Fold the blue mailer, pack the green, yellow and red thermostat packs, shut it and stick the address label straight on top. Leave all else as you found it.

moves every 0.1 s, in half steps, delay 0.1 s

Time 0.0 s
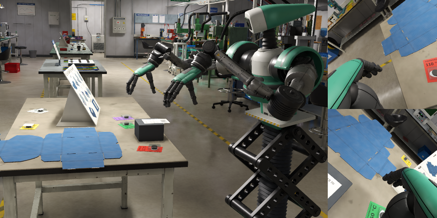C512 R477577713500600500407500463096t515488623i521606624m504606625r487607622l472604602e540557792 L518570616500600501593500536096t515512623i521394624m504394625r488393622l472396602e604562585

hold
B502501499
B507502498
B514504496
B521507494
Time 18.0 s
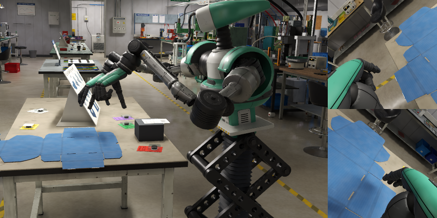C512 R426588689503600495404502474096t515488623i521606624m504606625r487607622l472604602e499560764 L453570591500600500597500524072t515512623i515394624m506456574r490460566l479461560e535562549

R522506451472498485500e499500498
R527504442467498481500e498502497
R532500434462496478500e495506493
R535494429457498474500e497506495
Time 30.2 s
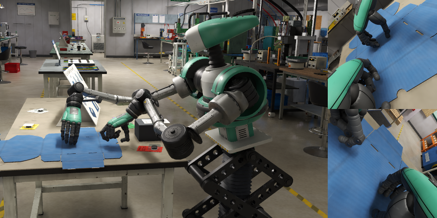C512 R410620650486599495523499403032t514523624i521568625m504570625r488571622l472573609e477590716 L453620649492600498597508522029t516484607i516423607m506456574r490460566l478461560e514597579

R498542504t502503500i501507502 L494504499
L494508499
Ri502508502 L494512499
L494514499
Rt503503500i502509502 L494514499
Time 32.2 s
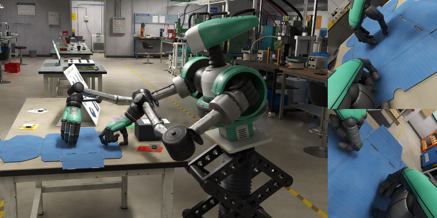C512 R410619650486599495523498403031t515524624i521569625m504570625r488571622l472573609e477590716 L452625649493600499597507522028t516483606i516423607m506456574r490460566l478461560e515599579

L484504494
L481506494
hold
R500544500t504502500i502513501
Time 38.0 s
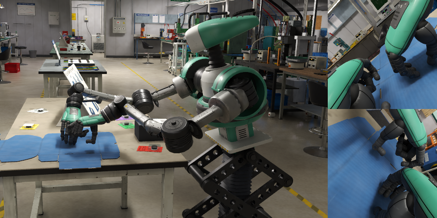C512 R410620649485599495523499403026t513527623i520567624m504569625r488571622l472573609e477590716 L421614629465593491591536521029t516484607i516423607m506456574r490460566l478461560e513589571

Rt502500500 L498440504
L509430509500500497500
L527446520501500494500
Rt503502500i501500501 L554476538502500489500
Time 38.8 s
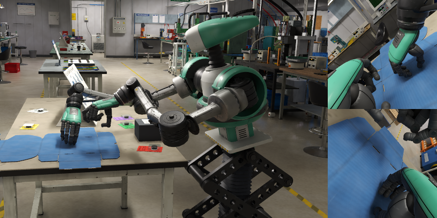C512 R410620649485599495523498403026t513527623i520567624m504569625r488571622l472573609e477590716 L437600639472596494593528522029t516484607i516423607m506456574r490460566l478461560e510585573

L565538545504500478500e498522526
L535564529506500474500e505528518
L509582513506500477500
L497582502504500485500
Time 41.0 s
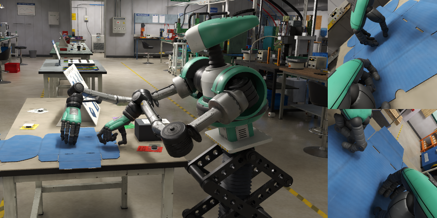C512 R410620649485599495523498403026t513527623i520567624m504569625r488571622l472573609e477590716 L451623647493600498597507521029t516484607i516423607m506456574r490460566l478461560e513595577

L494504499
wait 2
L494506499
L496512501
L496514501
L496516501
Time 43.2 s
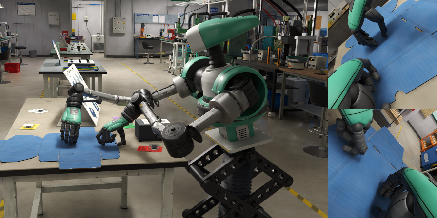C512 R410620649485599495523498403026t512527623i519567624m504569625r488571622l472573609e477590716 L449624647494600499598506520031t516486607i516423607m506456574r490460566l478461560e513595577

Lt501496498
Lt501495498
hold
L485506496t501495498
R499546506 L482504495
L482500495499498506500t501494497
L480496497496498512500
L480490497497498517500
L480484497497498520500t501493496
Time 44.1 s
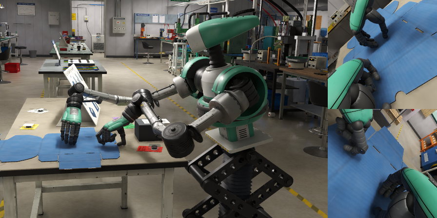C512 R410620649485599495522498403026t512527623i519567624m504569625r488571622l472573609e477590716 L449624647490599498597510520031t516486608i516423607m506456574r490460566l478461560e513595577

Rt504502500 L480480497497500520500t500493496
R502546506 L480478497497500520500
Rt504501501i502502502 L478478496495498521500t500493495
Ri502503502 L477478494495498521500
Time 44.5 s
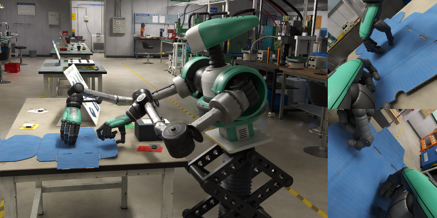C512 R410620649485599495522498403025t511527623i519564623m504569625r488571622l472573609e477590716 L448619647477597496595523519029t516484608i516423607m506456574r490460566l478461560e514595575

Rt504500501i502504502 L474478494495498518500
R502548506t505499501m500501500 L474480494496498515500e494486495
Ri502505502 L471486493496498512500
Rt505498501 L474490494498498511500t500498498
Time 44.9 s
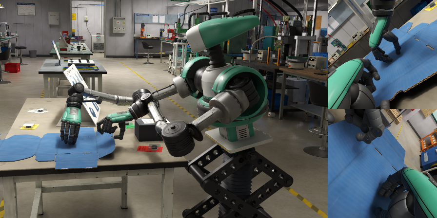C512 R410620649484599495522499403024t510527623i519563623m504569625r488571622l472573609e477590716 L447614647465593493592536519026t516481605i516423607m506456574r490460566l478461560e513593575

L493500497
L513512501t501501499
Ri501506502 L526530506499500506500t500504501
L526542506498500511500t500505502
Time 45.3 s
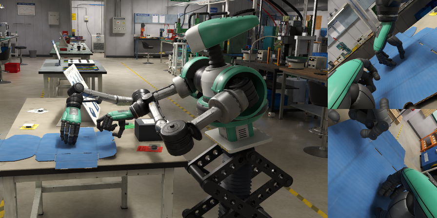C512 R410620649485599495523499403025t510527623i520563623m504570625r488571622l472573609e477590716 L447612647461592492590540519023t516478604i516423607m506456574r490460566l478461560e513593574

R502546506 L513542505498500514500
Rt505497501 L498534501496500512500t500503501e507508495
L480518497
L468506493500500503500
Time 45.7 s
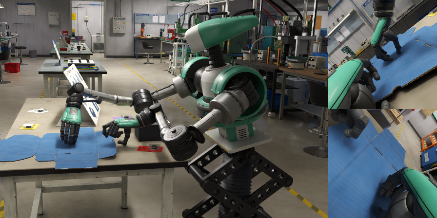C512 R410620649485599495523499403025t510527623i520563623m504570625r488571622l472573609e477590716 L450620648452587490585549518028t516483606i516423607m506456574r490460566l478461560e516597573

L463504492500500503500
L464498494499500506500
Rt505498501 L467480494499500508500
L468458493499500508500e488478496
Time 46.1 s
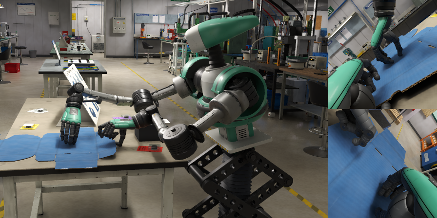C512 R410620649485599495523499403025t510527623i520563623m504570625r488571622l472573609e477590716 L445619646450586489584551518029t516484607i516423607m506456574r490460566l478461560e515596573

Rt505499501 L460446492499500508500e483470497
L448446488497500507500
L432460479500500503500t499498499
L424478468500500497500
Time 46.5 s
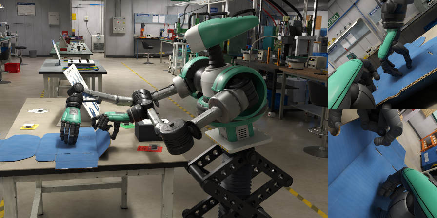C512 R410620649485599495523499403025t510527623i520563623m504570625r488571622l472573609e477590716 L438609645445583488581556517030t517485607i516423607m506456574r490460566l478461560e512591573

L432496448502500489500t498497499
L446512433505500482500e508480470
L455526436506500474500
L459534448507500471500t498498499
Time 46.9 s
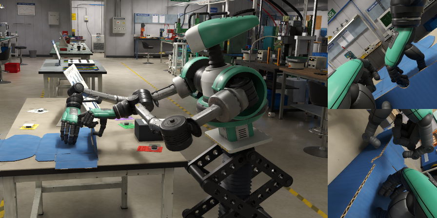C512 R410620649485599495523499403025t510527623i520564623m504570625r488571622l472573609e477590716 L426607636450586490584551517029t517483607i516423607m506456574r490460566l478461560e512587570

Rt505498501 L465536468506500477500
L471530483502500486500
L481522494t498500500
L485516493500498497500
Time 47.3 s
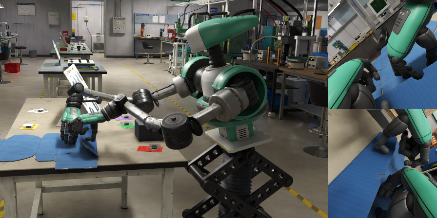C512 R410620649485599495523499403025t510527623i519564623m504570625r488571622l472573609e477590716 L421612630464593493591537519027t516482606i516423607m506456574r490460566l478461560e512586570

L487516492t499500500
hold
Lt499500500
L490514492499502498500
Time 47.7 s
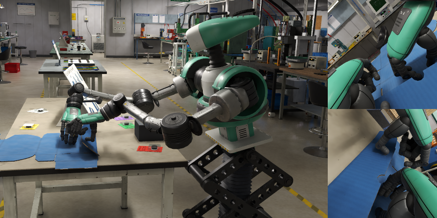C512 R410620649485599495523499403025t510527623i519563623m504570625r488571622l472573609e477590716 L420612630465593493591536519028t515483606i516423607m506456574r490460566l478461560e512585570

L495504493499512498500t500501500
L504492495500522497500
L515486494501528492500
L528486498502532489500t499500500
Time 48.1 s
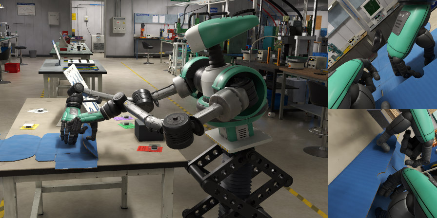C512 R410620649485599495523499403025t510527623i519563623m504570625r488571622l472573609e477590716 L422611630466594497594534510029t516483607i516423607m506456574r490460566l478461560e513585567

Rt505499501 L535488498500534486500e522478455
L539492497499536484500e523476457
L535494495500536486500e524478461
L529492492499536488500
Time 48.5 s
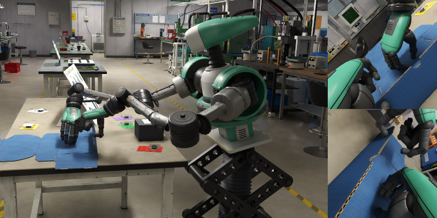C512 R410620649485599495523499403025t510527623i520563623m504570625r488571622l472573609e477590716 L430608629475597503596525487029t515484607i516423607m506456574r490460566l478461560e517581559

L525492490499538491500t501500500
L522492489499538491500
L521490488499538491500
L524488486498538494500
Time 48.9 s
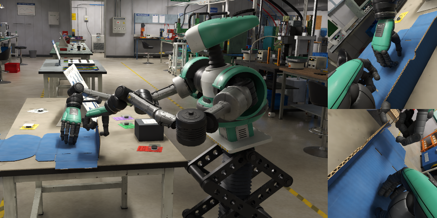C512 R410620649485599495523499403025t510527623i520563623m504570625r488571622l472573609e477590716 L436605627482598507590519462029t516484607i516423607m506456574r490460566l478461560e522577552

L534486479499538496500
L543484467500536497500
L555482449503534500500
L563480434504532502500
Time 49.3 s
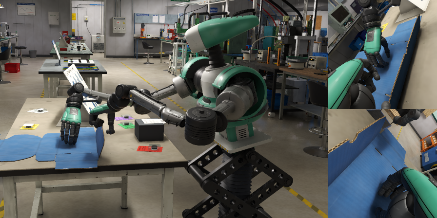C512 R410620649485599495523499403025t510527623i520564623m504570625r488571622l472573609e477590716 L445602622486598511577518439029t516484607i516423607m506456574r490460566l478461560e529575546

L567478421504526502500
L566480420506522501500
L563482419507518503500
L560482421507516503500
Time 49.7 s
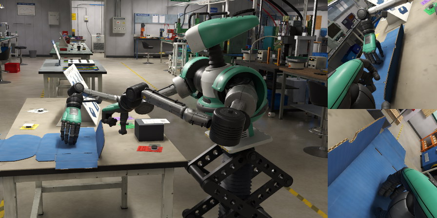C512 R410620649485599495523499403025t510527623i520564623m504570625r488571622l472573609e477590716 L460596606485597517564523427029t516484607i516423607m506456574r490460566l478461560e547572536

L553484426507512503500
L542488441506508501500
L522494465
L504500488500502497500
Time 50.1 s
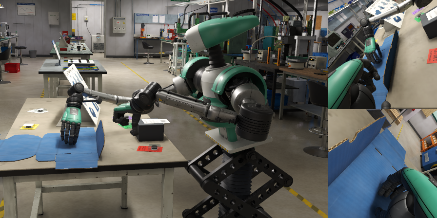C512 R410620649485599495523499403025t510527623i520563623m504570625r488571622l472573609e477590716 L471592593483596522558528424029t516484607i516423607m506456574r490460566l478461560e566567531

hold
hold
hold
hold
Re503506508
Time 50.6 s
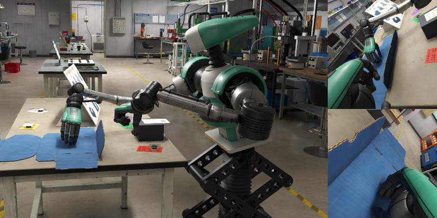C512 R410620649485599495523499403025t511527623i520564623m504570625r488571622l472573609e477590716 L471592592484596522558528423029t516484607i516423607m506456574r490460566l478461560e567566531

Re500496517
Re497490524
Re497486524 Le502492499
Re496484522
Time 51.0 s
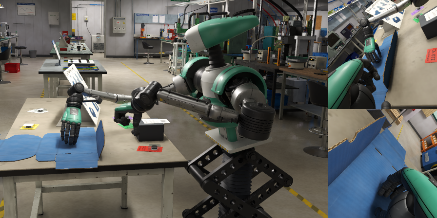C512 R410620649485599495523499403025t511527623i520563623m504570625r488571622l472573609e476587719 L471592592484596522558527423029t516484607i516423607m506456574r490460566l478461560e567566531

R497546507
hold
hold
R487514506505502497500
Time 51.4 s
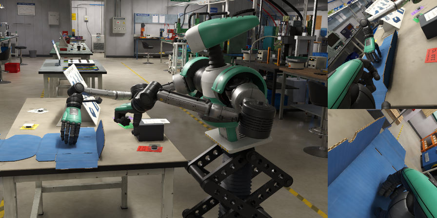C512 R410620649485599495523499403025t511527623i520563623m504570625r488571622l472573609e475583721 L471592592484596522558527423029t516484607i516423607m506456574r490460566l478461560e567565531

R480482507505504497500t504497501i501507502m500501500r500501500l500501500e491474491
R480442509505512497500t503494501i501508502m500503501r500503500l500503500
R491406511504520495500t501494500i500506500m500504500r500504500l500504500
R511412519503530493500t500495500i500504500
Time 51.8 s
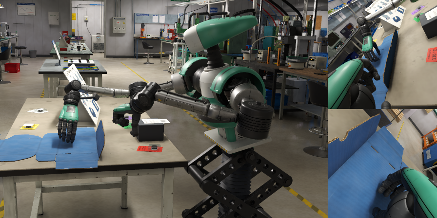C512 R407615650488599499519501402031t515524624i521570625m504571625r488572622l472574609e473579720 L470593592484596522558527423029t516484607i516423607m506456574r490460566l478461560e567565531

R523436526500536493500m500502500
R527462525500538493500
R529472521500538493500
R530478515498538494500
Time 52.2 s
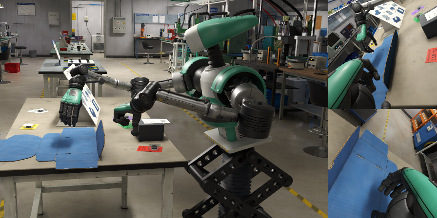C512 R411600655492600502495502400040t515520624i521574625m504574625r488575622l472577609e474576729 L471593592484596522558527423029t516484607i516423607m506456574r490460566l478461560e567565531

R532484514497540495500
R532486514495540496500e517498549
R531488513495538496500e519498548
R532488511493538497500e520502542
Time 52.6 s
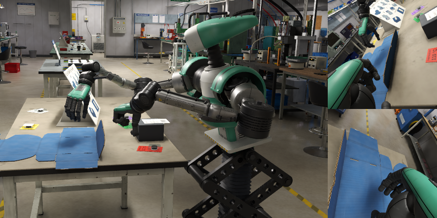C512 R418596658496600502467500405040t515520624i521574625m504574625r488575622l472577609e478577739 L471593592484596522558527423029t516484607i516423607m506456574r490460566l478461560e567565531

R532490511492538499500
R532490511491538501500
R534496510492538503500
R533496509491538504500
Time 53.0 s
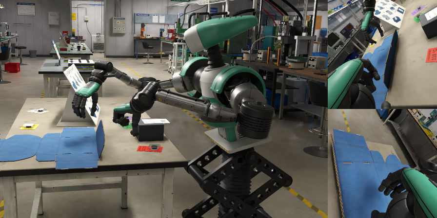C512 R425594661496600497443495418040t515520624i521574625m504574625r488575622l472577609e482577748 L471593592484596522558527423029t516484607i516423607m506456574r490460566l478461560e567565531

R532496507492538506500
R531498505493538507500
R531500505494536509500
R529504504494536509500
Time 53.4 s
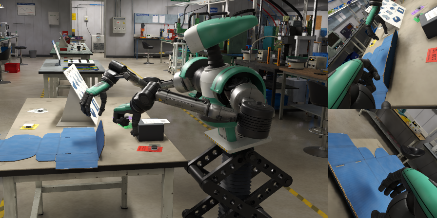C512 R431593662490599493423488438040t515520624i521574625m504574625r488575622l472577609e486578754 L471593592484596522558527423029t516484607i516423607m506456574r490460566l478461560e567565531

R529506504494536509500
R528506502494536512500
R528510502496536515500
R529516499496536515500
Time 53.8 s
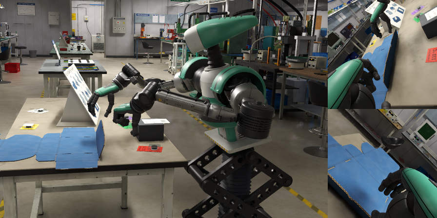C512 R437593663480598492411479461040t515520624i521574625m504574625r488575622l472577609e488580755 L471593592484596522558527423029t516484607i516423607m506456574r490460566l478461560e567565531

R526528499498534514500
R506548498499522508500
R486566498e509518499
R480560499
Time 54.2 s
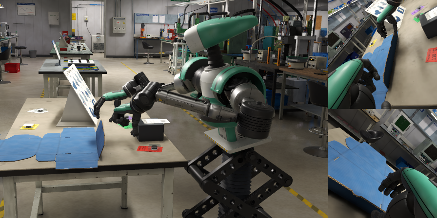C512 R441599663469595495407469482040t515520624i521574625m504574625r488575622l472577609e488585752 L471593592484596522558527423029t516484607i516423607m506456574r490460566l478461560e567565531

R487542499
R494520499
hold
hold
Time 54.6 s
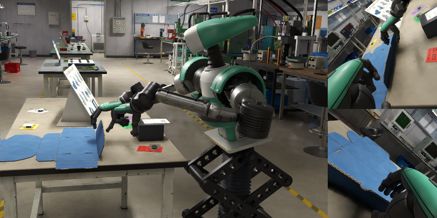C512 R438609663469595495407469482040t515520624i521574625m504574625r488575622l472577609e490587753 L471593592484596522558527423029t516484607i516423607m506456574r490460566l478461560e567565531

hold
Rt500505500i500496500m500495500r500495500l500495500
hold
Ri500496500m500495500r500495500l500495500
Rt500503500i500496500m500495500r500495500l500495500
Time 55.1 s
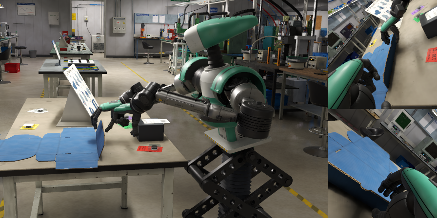C512 R438609663470595495407469482032t515524624i521571625m504570625r488570622l472572609e490587753 L471593592484596522558527423029t516484607i516423607m506456574r490460566l478461560e567565531

Rt500503500i500496500m500495500r500495500l500495500
Rt500503500i500496500m500495500r500495500l500495500
Rt500503500i500496500m500495500r500495500l500495500
Rt500503500i500496500m500495500r500495500l500494500
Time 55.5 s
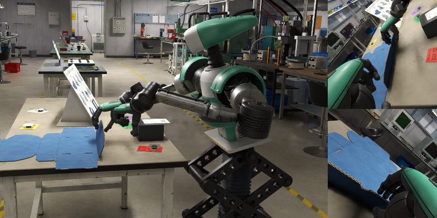C512 R438609663470595495407469482024t515527624i521566625m504564625r488565622l472566609e490587753 L471593592484596522558527423029t516484607i516423607m506456574r490460566l478461560e567565531

Rt500504500i500495500m500495500r500495500l501494500
Rt500504500i500495500m500495500r500494500l501494500
Rt500504500i500495500m500495500r500494500l500494500
Rt500504500i500495500m500495500r500494500l500495500
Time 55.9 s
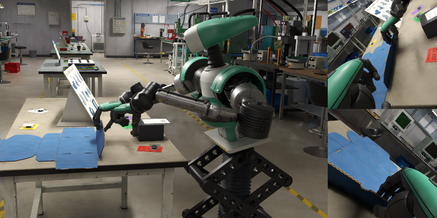C512 R438609663470595495407469482013t515531624i521560625m504558626r488558622l473559609e490587753 L471593592484596522558527423029t516484607i516423607m506456574r490460566l478461560e567565531

Rt500504500i500495500m500494500r500494500l500495500
Rt500504500i500495500
Rt500504500i500495500
Rt500502500i500495500
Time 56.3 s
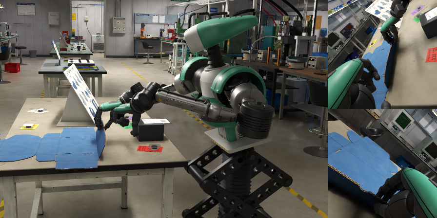C512 R438609663470595495407469482003t515535624i521554626m504552626r488552622l472553609e490587753 L471593592484596522558527423029t516484607i516423607m506456574r490460566l478461560e567565531

Rt500507497i500497498m500497498r500496499l500496500
Rt501516494i499493496m500495497
Rt502522491i499491495m501493496r501496498
Rr501496498
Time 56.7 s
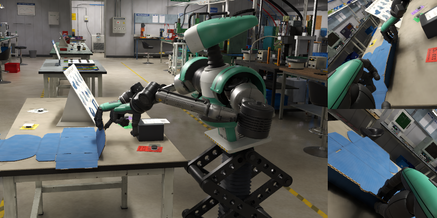C512 R438609662470595495407469482000t515537624i520551624m504551625r487550622l472550610e490587753 L471593592484596522558527423029t516484607i516423607m506456574r490460566l478461560e567565531

hold
hold
R512500489500498500500
R524500476
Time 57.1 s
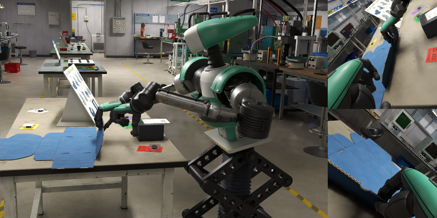C512 R438609662469595496407469482000t515538623i520551624m505551625r487550622l472549609e490587753 L471593592484596522558527423029t516484607i516423607m506456574r490460566l478461560e567565531

R535500466502496499500
R538500461502494499500
R540500460502494499500
R540502460502494499500
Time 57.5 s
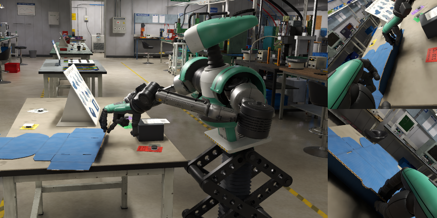C512 R445609655470595495407470478000t516539623i520552625m505550625r488547621l472549609e488590748 L471593592484596522558527423029t516484607i516423607m506456574r490460566l478461560e567565531

R540502460500494500500i500488495r500501500e485510464
R540502460499494498500r500499500e486508463
R538500464500494497500
R531500471
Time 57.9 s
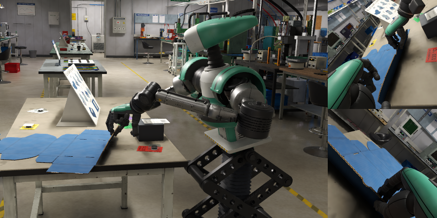C512 R453609647471595494408470475000t518538623i522553625m505549624r488547620l472549609e485592740 L470593592484596522558527423029t516484607i516423607m506456574r490460566l478461560e567565531

R517500483t498519492m499497499
hold
R502500499500498500500
hold
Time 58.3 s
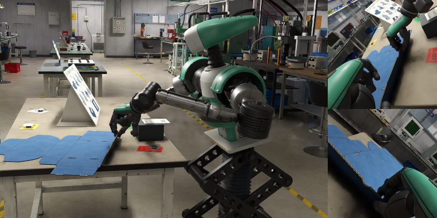C512 R456609644471596494408471474000t518538623i523553625m504549624r488546620l472549609e483594735 L471593592484596522558527423029t516484607i516423607m506456574r490460566l478461560e567565531

L498500501500502500500
L490500507500512500500
L479502515500522500500
L464504525501532502500
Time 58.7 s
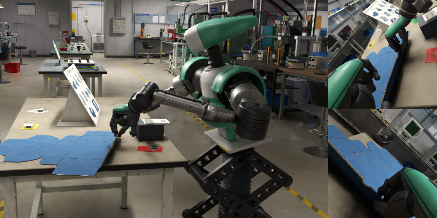C512 R457609644471596494408470473000t518538623i523553625m504549624r488546620l472549609e483594735 L469593593485596523554527420029t516484607i516423607m506456574r490460566l478461560e565566531

L455506534501536502500
L448508541503538500500
L444510546503538500500
L440514554503538500500
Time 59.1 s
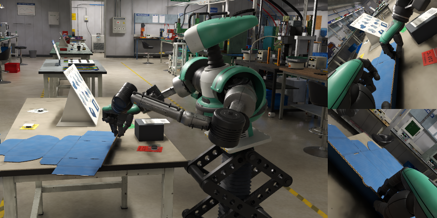C512 R457609644471596494408471473000t518538623i523553625m504549624r488546620l472549609e483594735 L460594601491596528531529409029t516484607i516423607m506456574r490460566l478461560e548573536

Rt497519492 L438518558504538502500
L439532560507534503500
L447544554507526503500
L474554536504514499500e465516537
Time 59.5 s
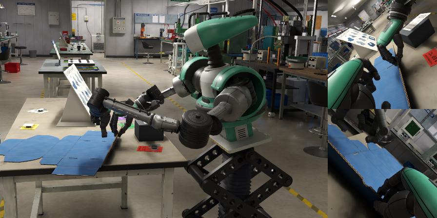C512 R457609644471596494408471473000t518538623i523553625m504549624r488546620l472549609e483594735 L447600613499594533506533406029t516484607i516423607m506456574r490460566l478461560e526578549

L501554516
L521544502
Rt496519492m501497499 L528530498500498503500
L529516497500488503500
